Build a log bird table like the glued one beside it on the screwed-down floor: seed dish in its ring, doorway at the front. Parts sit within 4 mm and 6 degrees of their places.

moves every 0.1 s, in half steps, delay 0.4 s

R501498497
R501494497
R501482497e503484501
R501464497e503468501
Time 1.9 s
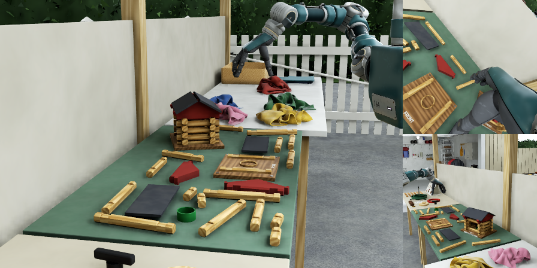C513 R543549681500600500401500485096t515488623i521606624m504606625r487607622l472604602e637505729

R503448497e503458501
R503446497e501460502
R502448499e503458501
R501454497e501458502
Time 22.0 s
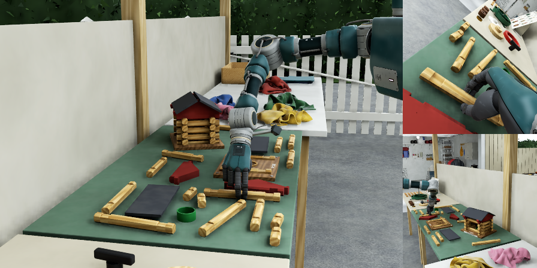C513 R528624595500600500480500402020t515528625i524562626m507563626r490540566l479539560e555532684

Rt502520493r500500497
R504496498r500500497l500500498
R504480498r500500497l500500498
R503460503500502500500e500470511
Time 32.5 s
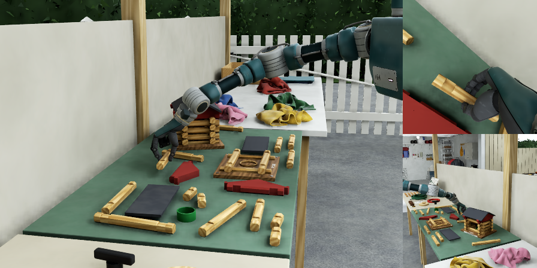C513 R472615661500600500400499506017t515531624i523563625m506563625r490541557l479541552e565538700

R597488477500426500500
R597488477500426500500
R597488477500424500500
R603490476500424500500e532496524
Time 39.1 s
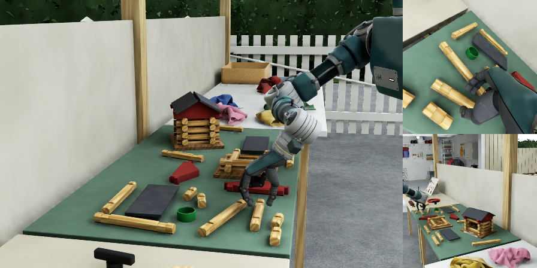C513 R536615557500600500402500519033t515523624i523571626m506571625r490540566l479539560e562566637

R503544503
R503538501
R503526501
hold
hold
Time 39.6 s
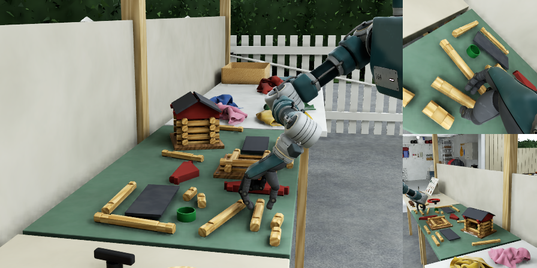C513 R536620558501600500402500519033t515523624i523571626m506571625r490540566l479539560e564568637

R502498499
hold
hold
hold
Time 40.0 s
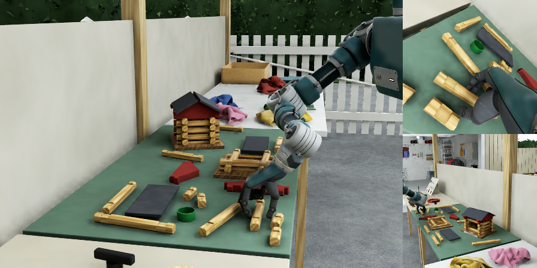C513 R536624558500600500402500519033t515523624i523571626m506571625r490540566l479539560e565569637

R502498499
hold
R502498499
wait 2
Rt500504500i500494500m500495500
hold
Rt500504500i500494500m500495500
Rt500504500i500493499m500495500
Rt500504500i500494499m500495500
Rt500501500m500495500
Ri500499500m500499500
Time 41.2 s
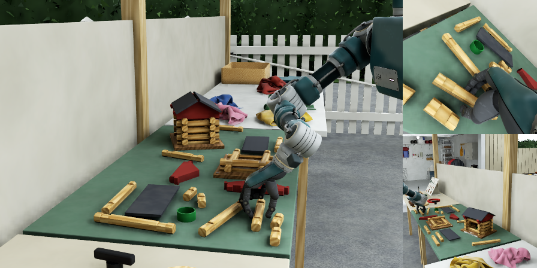C513 R536624558500600500402500519025t515526624i523566626m506566625r490540566l479539560e565569637

Rt500509498i499497499m500497499r500500499l500500499
Rt501518495i499493498m500494497r500500497l500500497
Rt502521493i499491497m499492496
Ri499490497m499491496r500500497l501500497
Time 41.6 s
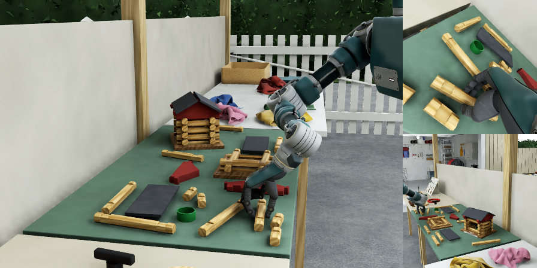C513 R536624558500600500402500519020t515527625i524561625m506562626r490540566l479539560e565569637

Ri498489497m499490496r500500497
R502490499t502519494i498489496l501501498
R502472499r500500497l500500498e487484501
R502458521500494500500
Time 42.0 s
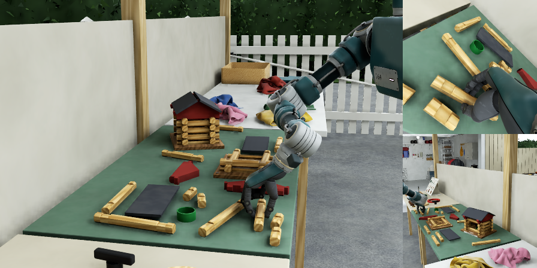C513 R536624558500600500402500519017t515530624i524562625m506562625r490540563l479539557e565569637

R505454559500484500500r500501497l500500498
R506460597500468500500
R508468622500450500500e484464665
R509478631500434500500r500501498l500501498e498448687
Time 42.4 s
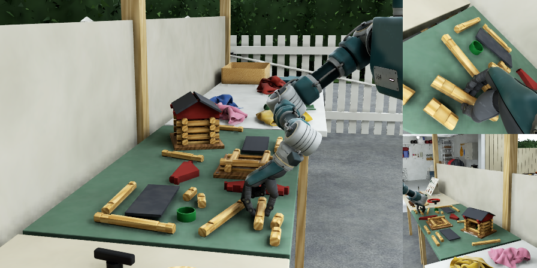C513 R536620558500600500402500519017t515530624i524561625m506562625r490540560l479540554e563567639

R511482630500426500500e519436691
R511484625499422498500e540428683
R509484620499422498500r499501499l500501500e555420668
R507486616499422498500e566414646
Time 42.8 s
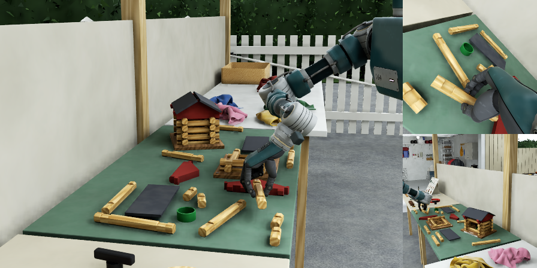C513 R537613578500600500400500492017t515530624i524561625m506562625r490541558l479540553e560560669

R509486615498424501500e571408622
R506486608498430501500e564408595
R504486594498444501500e552420567
R500488582498454501500e543438547
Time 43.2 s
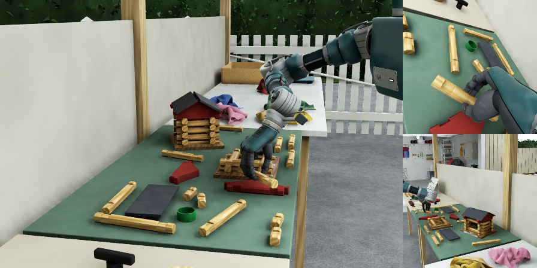C513 R539611604500600501419501442017t515530624i524561625m506562625r490542556l478541551e570545703

R499492581500458500500e545460540
R501490595501462502500
R506488608501466502500
R510486622500476500500
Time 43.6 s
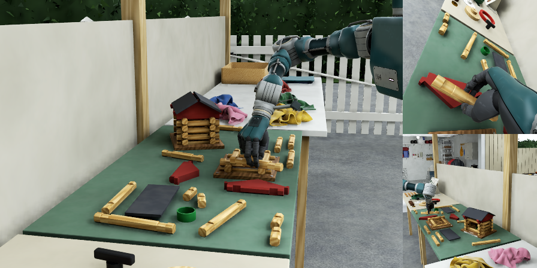C513 R540608625500600501453500412017t515530624i524561625m506562625r490542556l478542551e581529719

R512488627
R510488632502496499500
R511492634
R510504628
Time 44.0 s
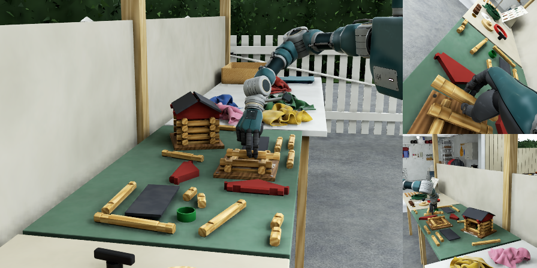C513 R541606645499600500477500403017t515530624i524561625m506562625r490542556l478542551e595526728

R511520619
R508532586
R505540548
R504530514
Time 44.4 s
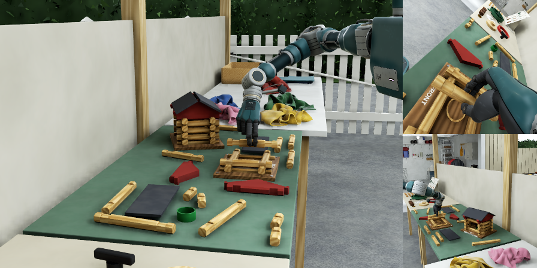C513 R542605672500600500480500402017t515530624i524561625m506562625r490542556l478542551e611524734

R503514501503500501500
R501500497503500501500
R504498498
hold
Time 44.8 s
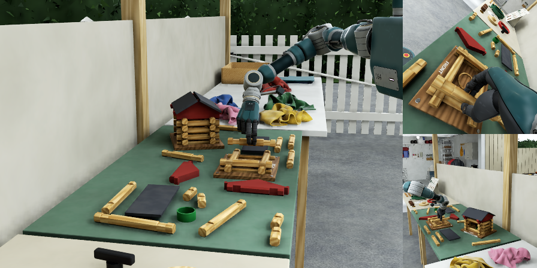C513 R543612687500600499480499402017t515530624i524561625m506562625r490542556l478542551e613524734

R503502497
R502506495
R502508495497500499500
R503508497
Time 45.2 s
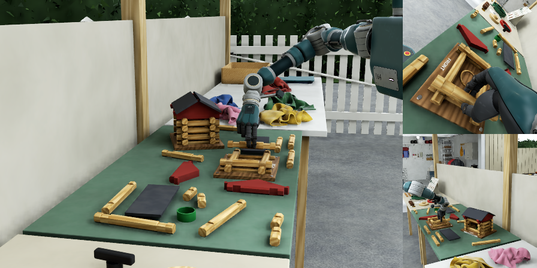C513 R543612687500600500480500402017t515530624i524561625m506562625r490542556l478542551e613524734

R504508498
R504508498
R502510499
R501510497
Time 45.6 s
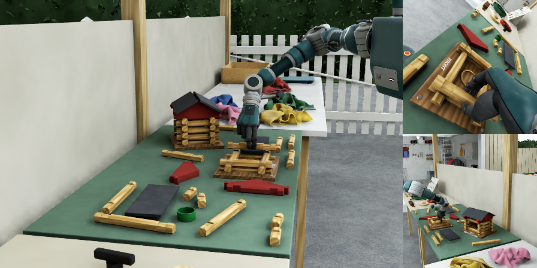C513 R543614687500600499480499402017t515530624i524561625m506562625r490542556l478542551e612525734

R501510497
R504508498
R504506498
hold
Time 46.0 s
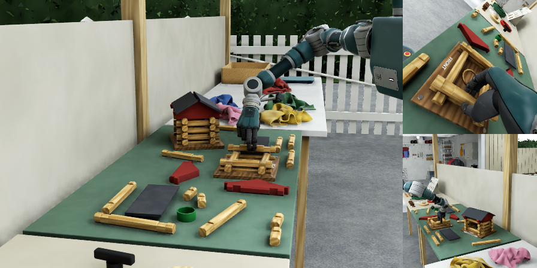C513 R543616687500600499480499402017t515530624i524561625m506562625r490542556l478542551e611525734

hold
R502502499t501513497i499493498m500493497
R502504499t500503499i500498499m500498499
R502500499t500499500i500501500m500501500
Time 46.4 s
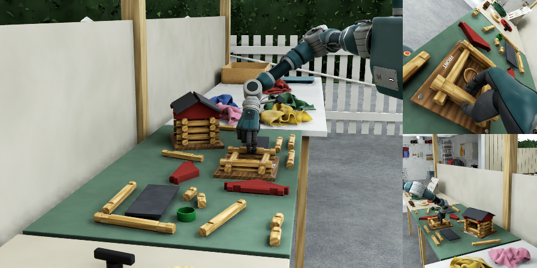C513 R543617687500600499480499402017t515530624i524561625m506562625r490542556l478542551e610525733

R502498499t500499500i500501500m500502500
Rt500498500i500502500m500502500
Rt500498500i500502500m500502500
R504496498t500494500i500508500m500507500r500499502l500499501
R504494498t500489500i500513500m500512500r501497503l500500503
R503480497t500485500i500516500m500516500r500499506l500499504
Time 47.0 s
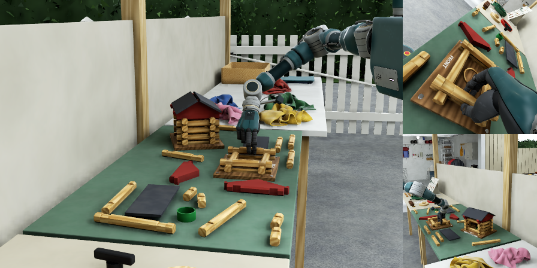C513 R543618687501600499480499402021t515528624i524563625m506564625r490542556l478542551e610525733

R501464491t500483500i500517500m500517500r500499504
R501448465500502500500l501498505
R503442434t500494500r500500502l501498503
R503452399500502500500r500500502l501499503
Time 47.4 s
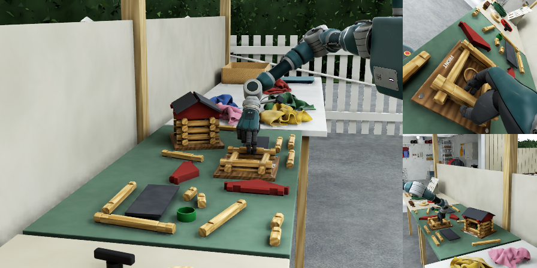C513 R543617687501600499480499402040t515519624i524574625m506574625r490540558l478541553e611525734

R503470377r500500502e462502492
R502486365498502501500r500500502e443506483
R503492362498504501500r500500502e432504477
R506498363r500500502e421506468
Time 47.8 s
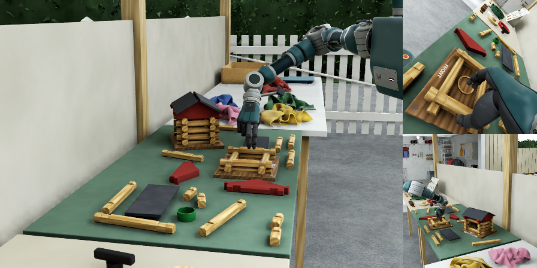C513 R544607679500600499479499402068t515505624i524588625m506588625r490540563l478539558e612524734

R506498363
R507498362497504499500
R507500362
R508500364500504500500
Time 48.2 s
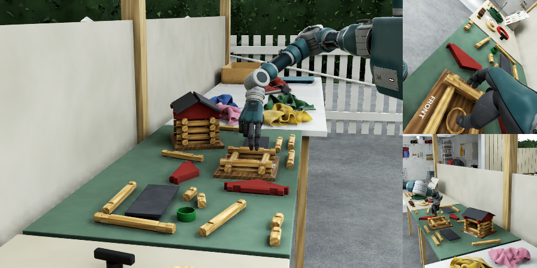C513 R544604652500600500477500403068t515505624i524588625m506588625r490540565l479539559e598525729

R506500365500504500500e407514418
R506500365
R506500365500504500500
R506502365500504500500
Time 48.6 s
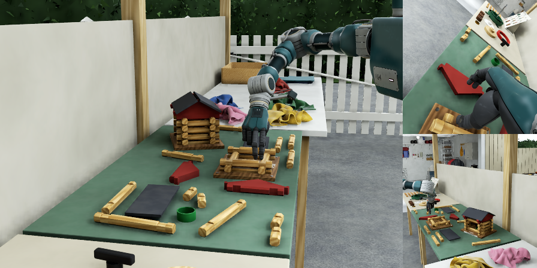C513 R545605625501600500475500403068t515505624i524588625m506588625r490540566l479539559e579527717

R506502365498504501500e439532391
R505502368498504501500e448528385
R505502368500504500500e457528381
R505506368500504500500e466528378
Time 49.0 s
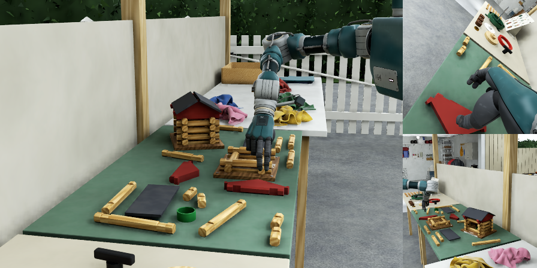C513 R545605598500600500473501404068t515505624i524588625m506588625r490540566l479539559e562533696

R503512368501504502500e476526376
R505524378e488528384
R505536394
R504542431
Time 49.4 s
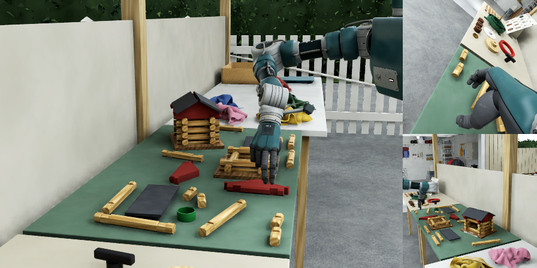C513 R546605571501600500470500405068t515505624i524588625m506588625r490540566l479539559e552538672

R502542469
R500528494
hold
hold
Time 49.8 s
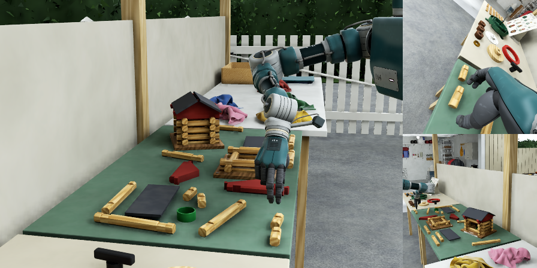C513 R547611547501600501469501405068t515505624i524588625m506588625r490540566l479539559e551544651

hold
R505516507t500498500i500501500m500502500
R506534515
R505546513t500499500i500501500
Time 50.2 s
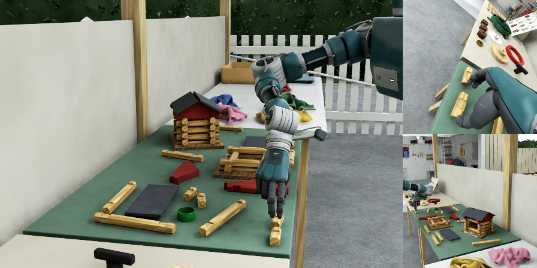C513 R547615545500600500469500405068t515505624i524588625m506588625r490540566l479539559e552547649

R502542506
R504526500
hold
R502500499
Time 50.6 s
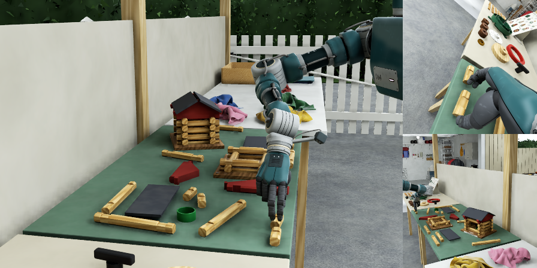C513 R547620547500600500469500405070t515504624i524589625m506590625r490540566l479539559e553550651

hold
Rt500503500i500497500m500497500
Rt500505500i500495500m500495500
Rt500505500m500495500
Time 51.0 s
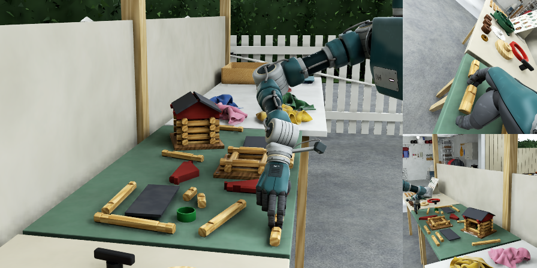C513 R547624547500600500469500405071t515504624i524589625m506590625r490540566l479539559e554552651

Rt500505500i500495500m500495500
Rt500504500i500495500m500495500
Rt500504500i500495500m500495500
Rt500501500i499500500m500499500
Rt500509500i499497500m500497499r500500499
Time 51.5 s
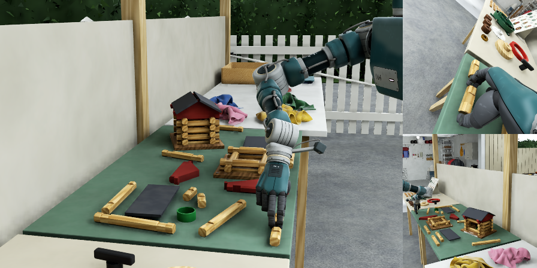C513 R547624547500600500469500405060t515509624i524584625m506584625r490540566l479539559e554552651

Rt501517498i499493499m500494498r500500497l500500498
Rt501522497i499490499m500491498l501500497
Rt501520497m500490498r500500497
Rt501521497i499488499m500488498r500500497l501501497
R504496498r500500497
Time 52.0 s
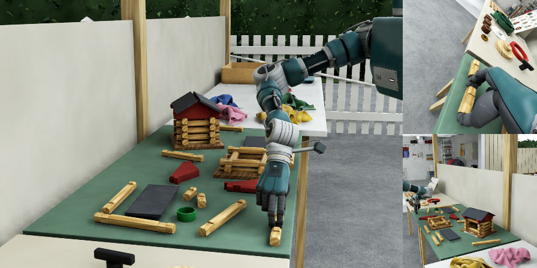C513 R547624548500600500469500405056t515511625i523582626m506582625r490540565l479539559e554552651

R502480499r500500497l500500498e494482500
R500462506i500494499m500487497r500501497l500500498
R501452543t500518497i500502500m500484497l500500498
R505456585500498500500
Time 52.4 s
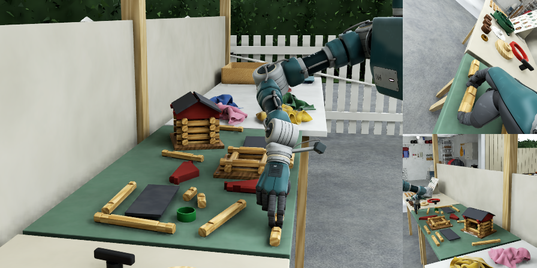C513 R547624548500600500469500405054t515512624i524581625m506582625r490540561l479540555e554552651

R504462620500496500500t499518497r500501498l500501498e503464616
R505470632e514460626
R504476635500494500500e525458628
R504480635500494500500t499517497i500499500m500483496r499501499l500501499e537456625
